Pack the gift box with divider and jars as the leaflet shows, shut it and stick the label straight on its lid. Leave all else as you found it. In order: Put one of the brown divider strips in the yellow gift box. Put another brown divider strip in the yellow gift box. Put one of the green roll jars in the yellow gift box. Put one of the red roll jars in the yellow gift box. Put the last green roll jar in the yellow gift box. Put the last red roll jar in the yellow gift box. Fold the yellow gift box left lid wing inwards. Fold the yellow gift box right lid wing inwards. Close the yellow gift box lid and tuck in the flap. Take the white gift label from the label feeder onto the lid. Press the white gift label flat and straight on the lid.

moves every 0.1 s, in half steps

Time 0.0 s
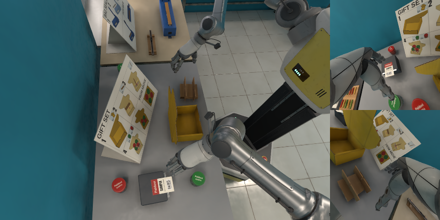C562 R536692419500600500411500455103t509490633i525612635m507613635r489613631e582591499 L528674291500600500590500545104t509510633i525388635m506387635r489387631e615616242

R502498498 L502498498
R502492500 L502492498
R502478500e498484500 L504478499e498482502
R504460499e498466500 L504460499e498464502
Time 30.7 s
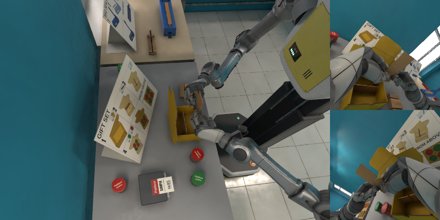C562 R544681354506500400400496494000t517542634i525557635m506557635r489546561e627689466 L546680344480527594598504520000t517456634i525442635m506442635r489456567e652671251

Rt495512496 L502498502t501487495r500500497
Rt495512496 Lt501487495r500499497
Rt495512496 Lt501487495r500499497
Rt495512496 Lt501487495r500499497
Rt495512495 Lt500487495r500499497
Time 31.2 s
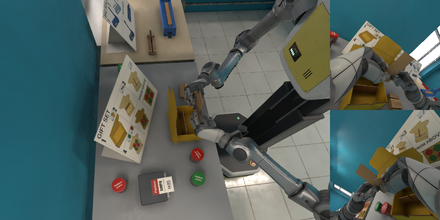C562 R544681355506500400400496494000t517542634i525557635m506557635r489546561e627689466 L546680344480527594598504520000t517456634i525442635m506442635r489455563e652671251

Rt495512495 Lt500487495
Rt495512495 Lt500487495r500499498
Rt495512496 Lt500487496r500499499
Rt495512496 Lt500487496
Rt495512496 L502498502t500487496
Rt495512496 Lt500487495
Rt495512495 Lt500487495
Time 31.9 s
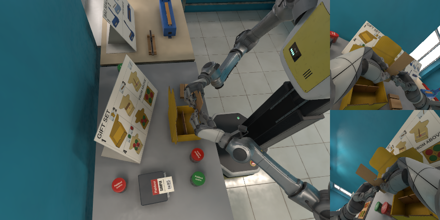C562 R544681355506500400400496494000t517542633i525557635m506557635r489546561e627689467 L546680344480527594598504520000t517456634i525442635m506442635r489454560e652671251

Rt495512495 Lt500487495
Rt495512495 Lt500487495
Rt495512496 Lt500487495i499507497
Rt497506498i500497499m500497499 Lt499487495
Rt500501500i500500501m500499500 Lt499487496
Rt500499500i500501500m500501500 L502498502t499487495
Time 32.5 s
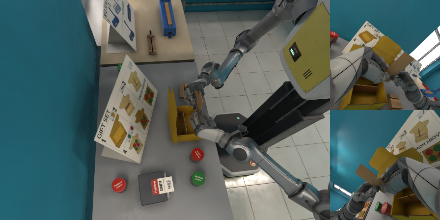C562 R544681355506500400400496494000t517541634i526558636m507557636r489546561e627689467 L546680344480527594598504520000t517457634i526442635m506442635r489454560e652671251

Lt499487495i498506498
Rt500499499i500501499m500501499 Lt499487495
Ri500502500m500502500 Lt499487496
Rt499495500i500506500m500505500 Lt499487496
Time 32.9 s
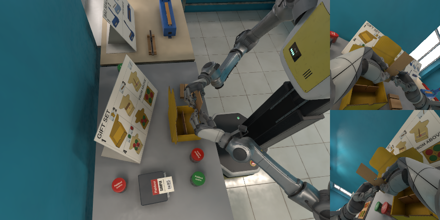C562 R544681354506500400400496494003t517540633i526560635m507559635r489546561e627689466 L546680344480527594598504520000t517456634i525441635m506442635r489454560e652671251

Rt499494501i500507500m500508500r500498505 Lt499487495i499507497
Rr500499506 Lt499487495
Rr500499506 Lt499487495
Rr500499505 Lt499487495
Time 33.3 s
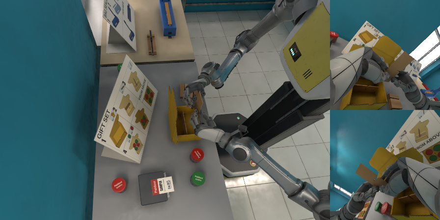C562 R544681354506500400400496494015t516534634i526566635m507566635r489545567e627689466 L546680344480527594598504520000t517456634i526442635m506442635r489454560e652671251

Rr500498504 Lt499487495
R501498515r500499503 Lt498487495
R499498536 Lt498487495
R497498555502500500500 L502502502495504503500t498487495
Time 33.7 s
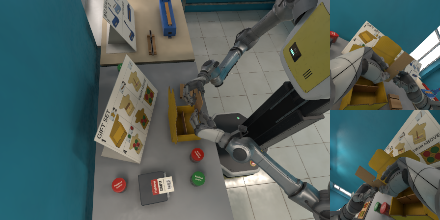C562 R544681357506500400400496494016t516534634i526566635m507566635r489543571e628688469 L546680344480527594598504520000t517456634i526442635m506442635r489454560e652671251

R494498562504498503500 L499510506485514511500t498487495
R481500565511498506500 L496514507476520518500t498487495
R464502568522496511500 L495514505474524519500t498487495
R451504570532494515500 L497512505474524519500t498487495
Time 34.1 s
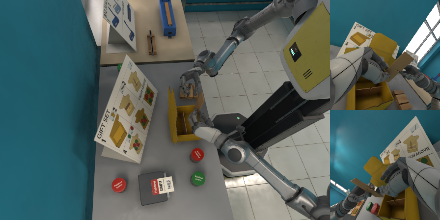C562 R538682372508512401401491491016t516534634i526566635m507566635r489543571e624681482 L545683345489540591598518504000t517456634i526442635m506442635r489454560e644666246

R445506569536494515500 L496512507474524519500t498487496
R446506565536494515500 L498510510474524519500t498487496
R449506559535494517500 L496508507473526521500t498487495i499506498
R450506555537494518500 L497508505474526519500t498487495
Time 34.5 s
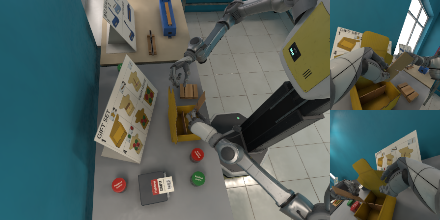C562 R527684385509537408403483484016t516534634i526566635m507566635r489543571e608665497 L544686347497555584594531483000t517456634i526441635m506442635r489454560e633657241

R451506551538494516500 L495508507474524519500t498487495
R451508551538494516500 L495506507474524519500t498488496
R453508550538494516500 L495506507476524520500t498488496
R454506546537494518500 L495506507474524519500t498488495
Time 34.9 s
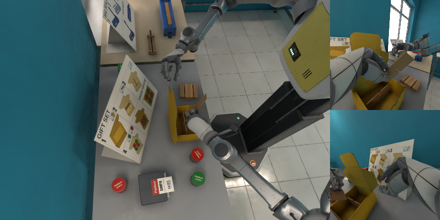C562 R518687395507558419405478476016t516534634i526566635m507566635r489543571e595648505 L543688348501567574586537464000t517456634i526442635m506442635r489454560e621648238

R454506544535494517500 L495506507474524519500t498487495
R455508542536494515500 L493504505474524519500t498487495
R455510542538494516500 L493506505474526519500t498487496
R455508540538494516500 L493504505474526519500t497487496
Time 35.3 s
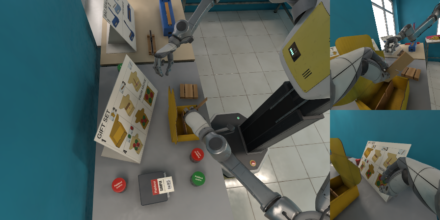C562 R507691405502579439410475465016t516534634i526566635m507566635r489543571e585633507 L541691349502582558570540441000t517456634i526442635m506442635r489454560e609637238

R455508540538494516500 L491504504474524519500t497487495m500505498
R454508538538494516500 L491502502474524519500t497487495
R454508536538492516500 L491502502474524519500t497488495
R452510535538494516500 L492502500474524519500t497488495
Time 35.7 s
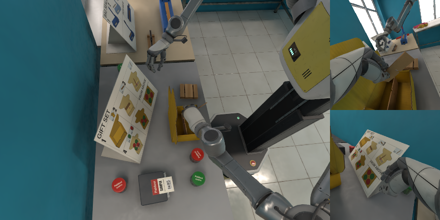C562 R497693414495592461415475454016t516534634i526566635m507566635r489543571e574618505 L539692349499591542553536424000t517456634i526442635m507442635r489454560e597626240

R451510533538494516500 L492502500474524519500t497488495
R449510532537494518500e443436458 L490502500474524519500t497488495
R449510532537494518500e441438449 L489502502474524519500t497487495i498506498
R447512532538494516500e442446443 L489500502474524519500t497487496
